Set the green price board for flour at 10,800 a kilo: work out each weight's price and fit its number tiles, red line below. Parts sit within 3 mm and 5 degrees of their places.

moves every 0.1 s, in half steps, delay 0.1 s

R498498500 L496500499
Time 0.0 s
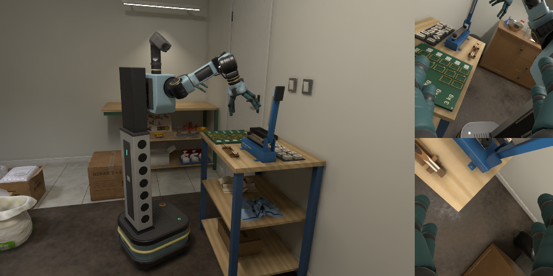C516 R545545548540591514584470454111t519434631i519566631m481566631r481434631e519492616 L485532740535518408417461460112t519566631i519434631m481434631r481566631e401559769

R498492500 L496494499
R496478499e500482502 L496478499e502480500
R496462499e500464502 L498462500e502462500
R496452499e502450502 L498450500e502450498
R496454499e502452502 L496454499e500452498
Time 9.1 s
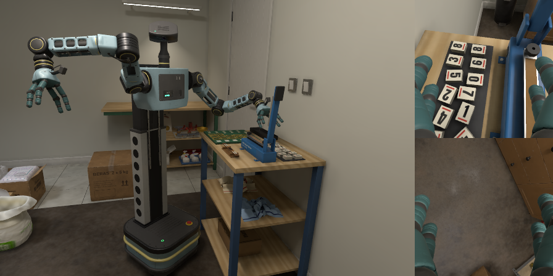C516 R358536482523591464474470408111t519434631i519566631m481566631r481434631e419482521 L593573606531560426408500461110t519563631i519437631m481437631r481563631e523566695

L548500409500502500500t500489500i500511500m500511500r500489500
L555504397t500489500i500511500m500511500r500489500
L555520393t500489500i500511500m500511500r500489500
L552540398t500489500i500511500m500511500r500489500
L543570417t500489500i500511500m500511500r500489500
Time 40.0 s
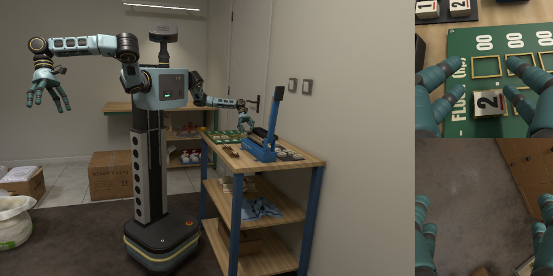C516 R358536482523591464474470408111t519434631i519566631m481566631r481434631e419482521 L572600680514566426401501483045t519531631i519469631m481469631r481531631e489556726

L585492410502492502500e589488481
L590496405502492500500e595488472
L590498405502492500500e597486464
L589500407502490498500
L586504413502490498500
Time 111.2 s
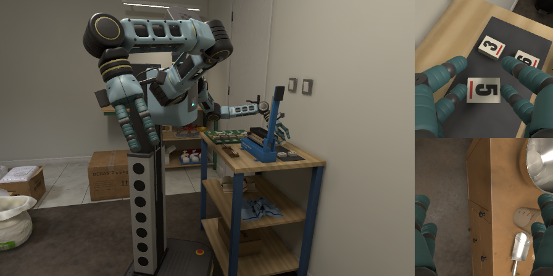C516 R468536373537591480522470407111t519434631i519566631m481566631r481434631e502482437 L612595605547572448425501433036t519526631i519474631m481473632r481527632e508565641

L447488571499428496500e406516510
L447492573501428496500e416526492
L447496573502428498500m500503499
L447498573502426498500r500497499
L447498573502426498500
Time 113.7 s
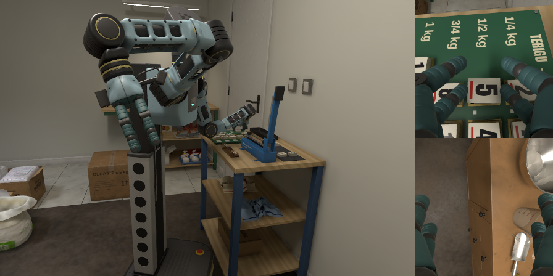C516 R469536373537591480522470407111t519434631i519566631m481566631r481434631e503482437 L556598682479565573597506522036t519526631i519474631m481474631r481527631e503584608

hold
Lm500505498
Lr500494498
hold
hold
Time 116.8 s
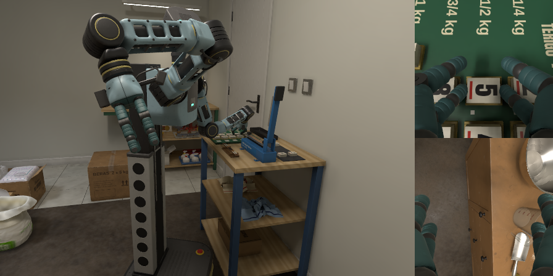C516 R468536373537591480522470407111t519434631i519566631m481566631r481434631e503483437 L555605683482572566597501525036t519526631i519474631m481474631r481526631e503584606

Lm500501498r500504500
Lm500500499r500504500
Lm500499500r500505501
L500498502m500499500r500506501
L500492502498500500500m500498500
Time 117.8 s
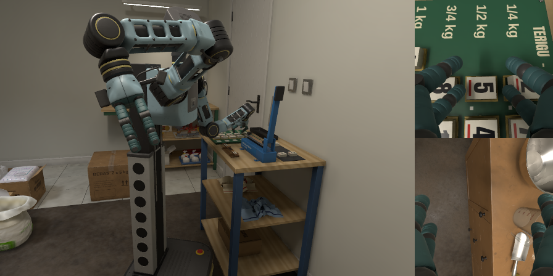C516 R468536373537591480522470407111t519434631i519566631m481566631r481434631e503483437 L557600682484573567598501522045t519531631i519470631m481470631r481530631e505584605

L586486423502548498500m500499500e494504480
L589492417504552499500r500503501
L586496413504554499500r500498500
L583498410502556498500r500496500
L581500408502556498500
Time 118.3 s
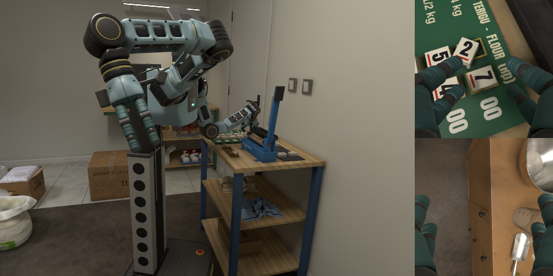C516 R469536373537591480522470407111t519434631i519566631m481566631r481434631e503482437 L575597666508571570599501488045t519531631i519470631m481469631r481535632e504585601

L579500405502556498500e492502488
L580500403503556496500e493502493
L576500403503556496500e495502493
L572500400503556496500e497502493
L569502397501556496500e501500494
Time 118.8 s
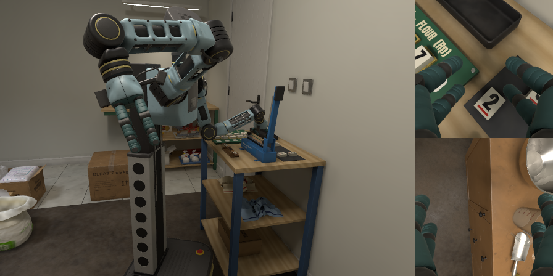C516 R469536373537591480522470407111t519434631i519566631m481566631r481434631e503482437 L593596645536569563586501449045t519531631i519470631m481469631r481531632e503585598

L567502395501556496500e503500496
L565502394501556496500e506498499
L561500394501556496500e508498502
L559500393501556496500e512496502
L556504391499556496500e514496503
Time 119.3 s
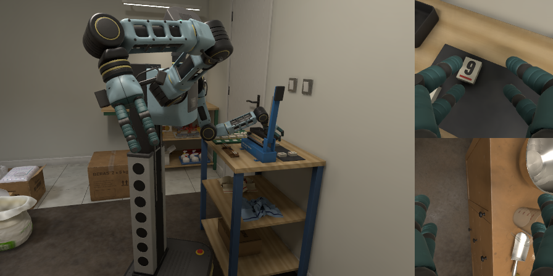C516 R468536373537591480522470407111t519434631i519566631m481566631r481434631e503483437 L607597624558567547562501421045t519531631i519470631m481469631r481531632e504585597

L554508390499556496500e516494503
L549512393499552496500e518494503
L541516402499548496500e518494503
L532522419499540496500e515494505
L522530441498530498500
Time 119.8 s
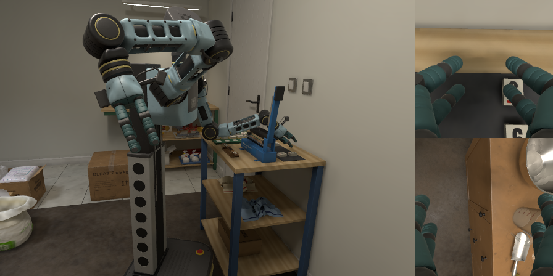C516 R468536373537591480522470407111t519434631i519566631m481566631r481434631e502483437 L621598597574565518523501403045t519531631i519470631m481469631r481531632e507584597

L513528464498520498500
L505520485
L501508496
hold
L500500502500500500500
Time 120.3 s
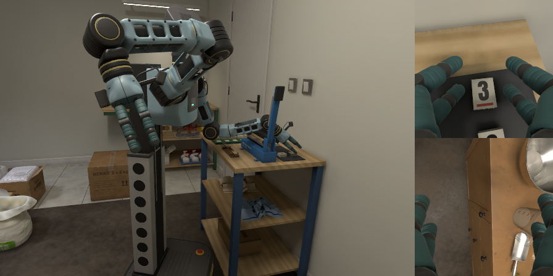C516 R468536373537591480522470407111t519434631i519566631m481566631r481434631e502482437 L624603589576564507509500400045t519531631i519470631m481469631r481531632e508584598

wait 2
L498502502t500499500i500501499m500501500r500498499
L497504504t500492498i500512497m500512498r500487497
L497508504t500495500i500504500m500504500r500495500
L497510504t500490498i500515497m500514497r500485497
L500514502t500501501i500499501m500500501r500500501
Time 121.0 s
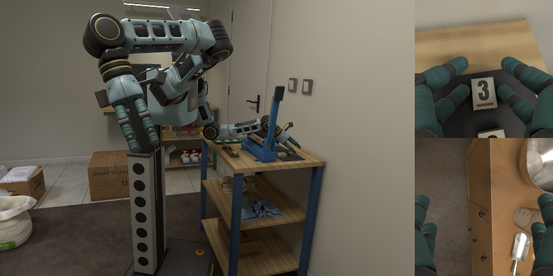C516 R468536373537591480522470407111t519434631i519566631m481566631r481434631e502482437 L624604589576564507509500400034t519526630i519476630m481475630r481524630e508584598

L500514502t500502501i500497501m500498501r500503501
L500512502
L498508502r500505501
L498506502r500502500
L498502502
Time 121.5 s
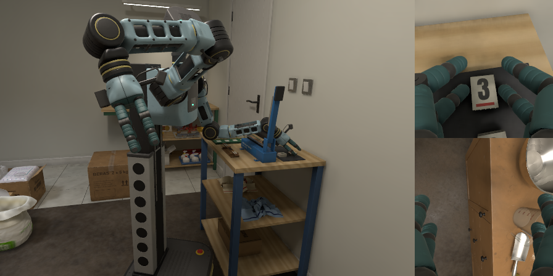C516 R468536373537591480522470407111t519434631i519566631m481566631r481434631e502482437 L624607589576564507509500400036t519526631i519474631m481475631r481526631e507584598

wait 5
L497498504
hold
hold
hold
Lt500495500i500505500m500505500r500495500
hold
Lt500498500i500502500m500501500r500498500
Lt500494499i500509498m500509498r500491498
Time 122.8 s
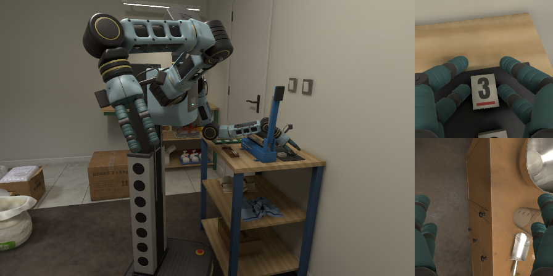C516 R468536373537591480522470407111t519434631i519566631m481566631r481434631e502482437 L624607589576564507509500400033t519524631i519476631m481476631r481525631e507584598

L500496502t500489496i500517494m500517494r500483494
L500482502t500487496i500519493m500520493r500480493
L497464506t500503501i500496501m500500501r500500501
L490446518i500489504r500500501
L481434537
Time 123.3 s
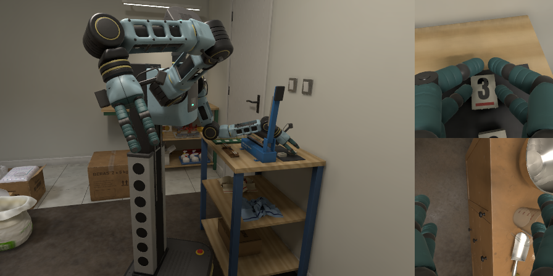C516 R469536373537591480522470407111t519434631i519566631m481566631r481434631e502482437 L624604589576564507509500400004t519512628i519492626m481479631r481521631e508584598

L465436565498498502500m500501500
L450446588e472506552
L437460602498498502500m500502499e458506561
L432470609498498502500r500498499
L428480610
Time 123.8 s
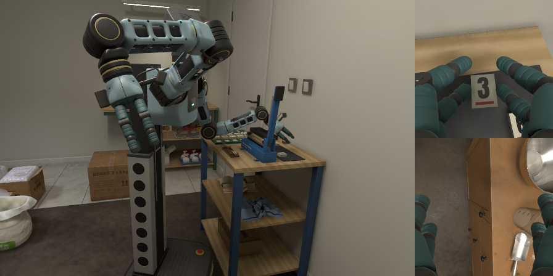C516 R468536373537591480522470407111t519434631i519566631m481566631r481434631e502482437 L616592602576565507510499401025t519521631i519480631m481478632r481522632e503585606

L424486610498498502500m500502499
L420490607498498502500m500503499r500497499
L417494604498496502500
L415496602498496502500m500503499
L412500599498496502500
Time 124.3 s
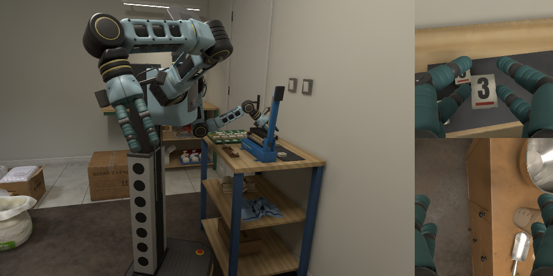C516 R468536373537591480522470407111t519434631i519566631m481566631r481434631e503482437 L600589625575565507511497401026t519521631i519479631m481478631r481522631e489585616

L408500598e421486531
L404500596497496504500m500503499e420482525
L401500591m500504499r500497500e421480517
L399500588498496502500e421480507
L396502584498496502500r500496499
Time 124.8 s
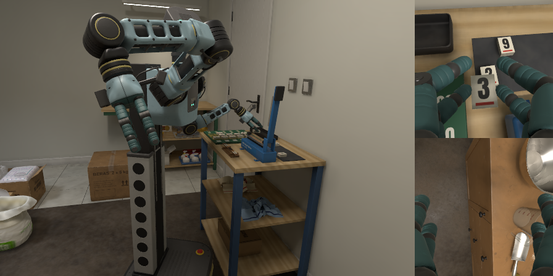C516 R468536373537591480522470407111t519434631i519566631m481566631r481434631e503482437 L580589645574567507513495401026t519521631i519479631m481478631r481522631e472582622

L395502581
L391502577498496502500
L388502574498496502500m500504499r500496499
L384504571497496504500
L383508567
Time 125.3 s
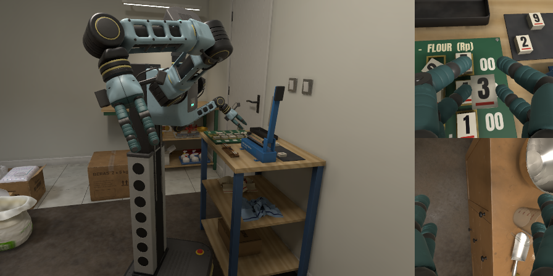C516 R468536373537591480522470407111t519434631i519566631m481566631r481434631e503483437 L558589662574567507515494401026t519521631i519479631m481478631r481522631e456577621

L382510565498496502500r500495499
L382514561498496502500m500505499
L381520556
L382526551498498502500
L392534542498498502500
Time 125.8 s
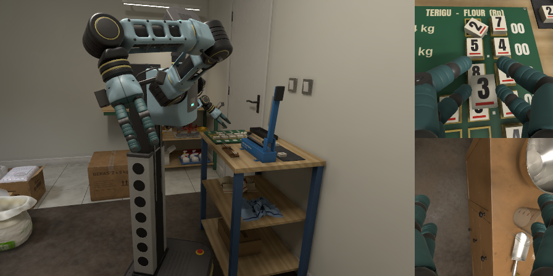C516 R468536373537591480522470407111t519434631i519566631m481566631r481434631e503483437 L532591675573568507517492402026t519521631i519479631m481478631r481521631e444572616

L408540535498498502500
L436544524
L460542515
L482530507500498502500
Lm500506499
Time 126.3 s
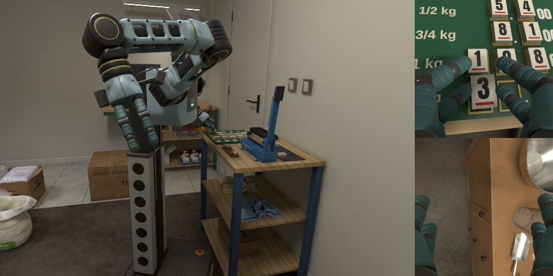C516 R468536373537591480522470407111t519434631i519566631m481566631r481434631e503483437 L514599682572569507518491402026t519521631i519479631m481478631r481521631e440570611

hold
hold
L500500502
L500502502r500494498
L500506502500502500500
L500512500
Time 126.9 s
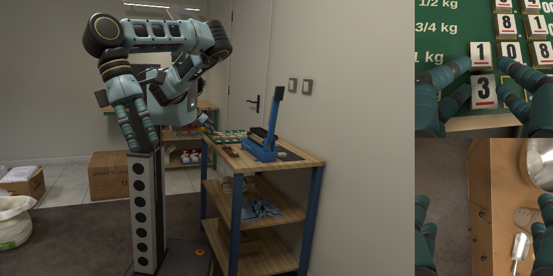C516 R468536373537591480522470407111t519434631i519566631m481566631r481434631e503483437 L514601683572569507519491402026t519521631i519479631m481479631r481521631e440570611

L500514500
L502514500m500506498
L503508505
L503506507
L501504504505502497500
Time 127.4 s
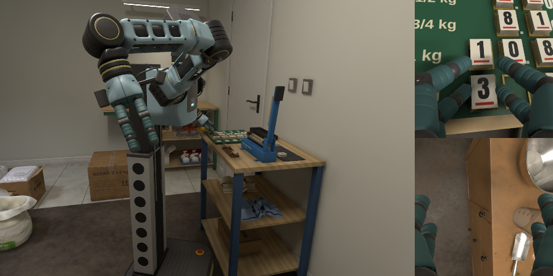C516 R468536373537591480522470407111t519434631i519566631m481566631r481434631e503483437 L514603683572569507518491402026t519521631i519479631m481479631r481521631e441571611

L498506500511500494500m500506498
L497508495516500493500
L497508493516500493500r500493499
L497508495511500494500m500505499
Lr500492498
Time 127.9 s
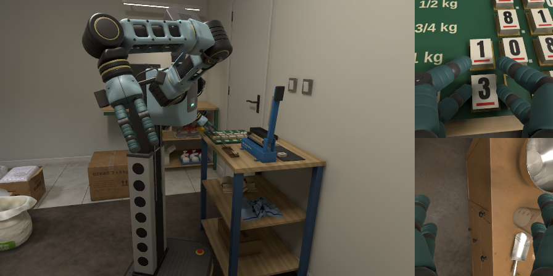C516 R468536373537591480522470407111t519434631i519566631m481566631r481434631e503483437 L513604682575565512517499402026t519521631i519479631m481479631r481522631e441572607

hold
hold
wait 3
L502502502
Lr500492498
hold
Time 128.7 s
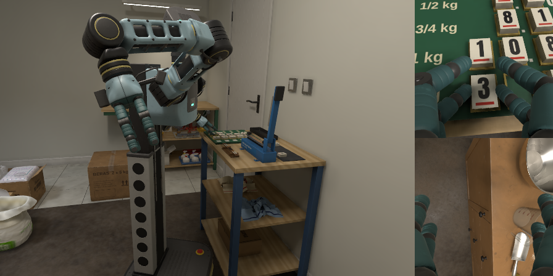C516 R468536373537591480522470407111t519434631i519566631m481566631r481434631e503483437 L513605682576564513517500402026t519521631i519479631m481479631r481521631e441573605

hold
Lt500505500i500494500m500500499r500498499
Lm500499499r500499499
Li500495500m500498499r500500499
Lm500498500r500500499
Lm500498500r500501499
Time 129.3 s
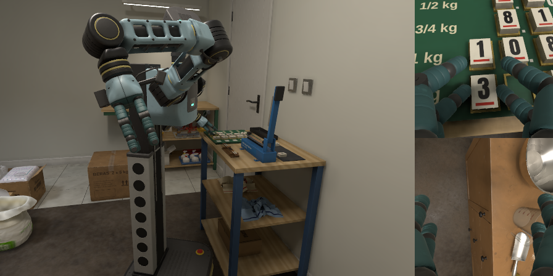C516 R468536373537591480522470407111t519434631i519566631m481566631r481434631e503483437 L514605682576564513517500402036t519526631i519474631m481477630r481523630e441573605

Lm500497501
L500498500r500502500
L500496500
L500488500r500503501
L500476500
L513462494
L534456484500500502500
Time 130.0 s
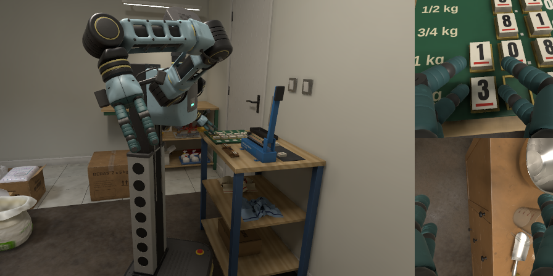C516 R468536373537591480522470407111t519434631i519566631m481566631r481434631e503483437 L514602682576564513517500402036t519526631i519474631m481474631r481526631e441572605

L561458471499498504500
L583466459499496506500
L599476452499494506500
L606484447
L610490446497496504500
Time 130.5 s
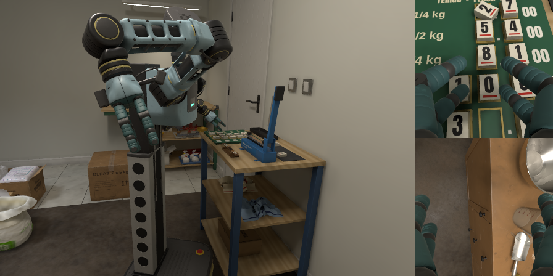C516 R468536373537591480522470407111t519434631i519566631m481566631r481434631e503483437 L529595674573567515520500402036t519526631i519474631m481474631r481526631e442573607

L611494444499496506500
L609496444499494506500
L608496446499494506500
L608498446497494504500
L608500446497496506500
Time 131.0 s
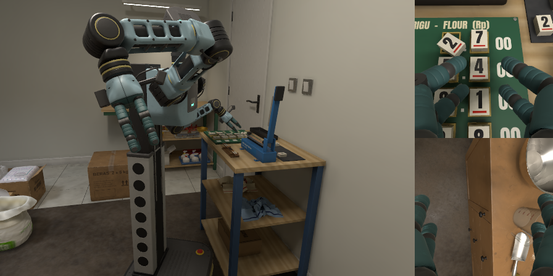C516 R468536373537591480522470407111t519434631i519566631m481566631r481434631e503483437 L553594662569570517524500403036t519526631i519474631m481474631r481526631e454579612

L608502446499496506500
L608504446499496506500
L608508446499496506500
L606514445499496506500
L599520450497496504500
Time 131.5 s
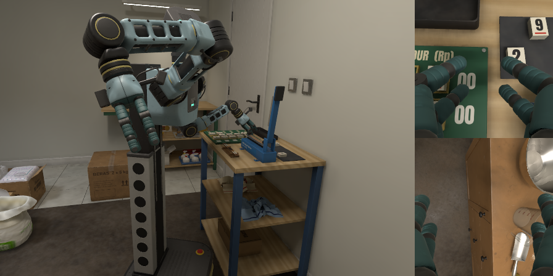C516 R468536373537591480522470407111t519434631i519566631m481566631r481434631e503483437 L577595650565574519527500404036t519526631i519474631m481474631r481526631e474585615

L586530456497496504500
L566534466
L541538477500498502500
L520532490
L507520495
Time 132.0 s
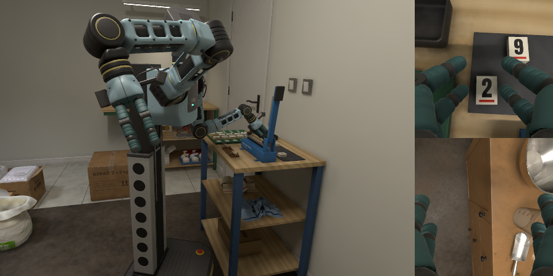C516 R469536373537591480522470407111t519434631i519566631m481566631r481434631e503483437 L593601643562575520530500405036t519526631i519474631m481474631r481526631e489586613

L500510500
hold
hold
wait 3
L496498501
hold
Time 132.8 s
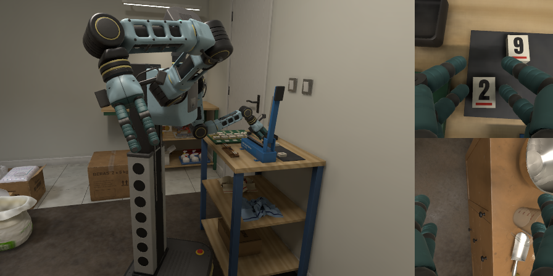C516 R468536373537591480522470407111t519434631i519566631m481566631r481434631e503483437 L594604642562576520530500405036t519526631i519474631m481474631r481526631e489586612

hold
hold
L500506502
L500512502
L498518502e493498503
L498516502
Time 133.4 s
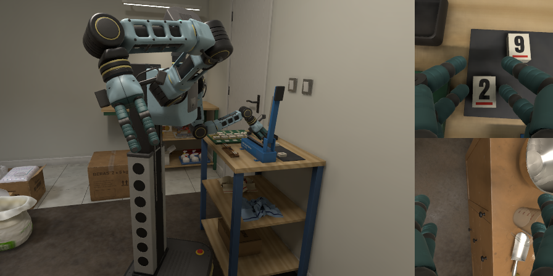C516 R468536373537591480522470407111t519434631i519566631m481566631r481434631e503483437 L593604642562576520530500405036t519526631i519474631m481474631r481526631e489586612

L498512502
L498510500
hold
hold
hold
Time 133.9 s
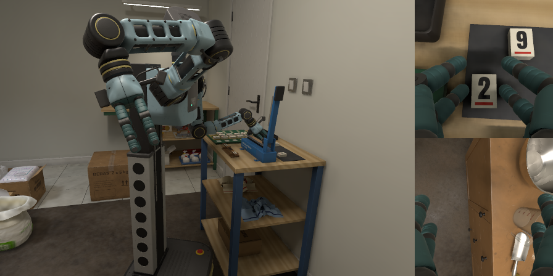C516 R468536373537591480522470407111t519434631i519566631m481566631r481434631e503482437 L593607642562576520530500405036t519526631i519474631m481474631r481526631e488586612

Lt500495500i500505500m500505500r500495500
hold
Lt500498500i500502500m500502500r500498500
Lt500494499i500509498m500509498r500491498
L500496502t500490497i500516495m500517495r500484495
L500484502t500489496i500517494m500518493r500482494
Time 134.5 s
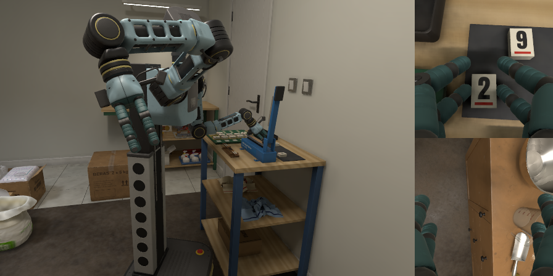C516 R468536373537591480522470407111t519434631i519566631m481566631r481434631e503482437 L593607642562576520530500405024t519520631i519480631m481479631r481522631e488586612

L497466504t500503501i500496501m500499500r500500501
L482448509m500499500
L460440515
L430444527500502502500r500498500
L403456536501502504500
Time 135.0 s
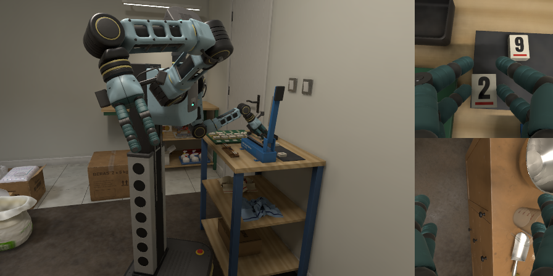C516 R469536373537591480522470407111t519434631i519566631m481566631r481434631e503482437 L590598643563575520530500405024t519520631i519481630m481478631r481523632e488586613

L387470545503502505500r500497499e420492515
L381480548503502505500
L379490548503502505500m500502500
L379494548503502507500
L379498548503502507500
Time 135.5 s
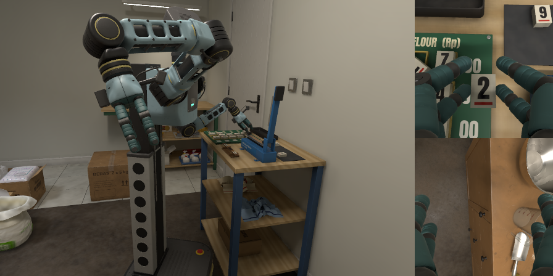C516 R468536373537591480522470407111t519434631i519566631m481566631r481434631e503482437 L566593652561577520528503404025t519521631i519479631m481478631r481521631e471584615

L378500550503502507500
L376504549503502505500m500503499r500497499e411468475
L376506549503502505500e414464471
L377510547503502505500m500504499
L381516546503500505500
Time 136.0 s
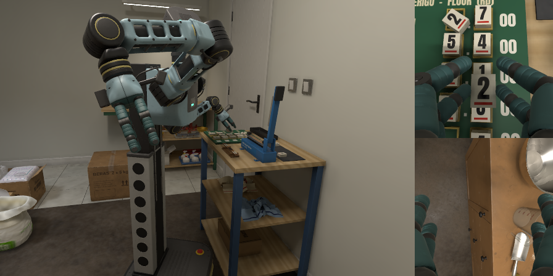C516 R468536373537591480522470407111t519434631i519566631m481566631r481434631e503483437 L542593661559578520526505404026t519521631i519479631m481478631r481521631e452579610

L392524542503500505500r500497499
L407530537503500505500
L433536528m500504499
L458538518
L480528510
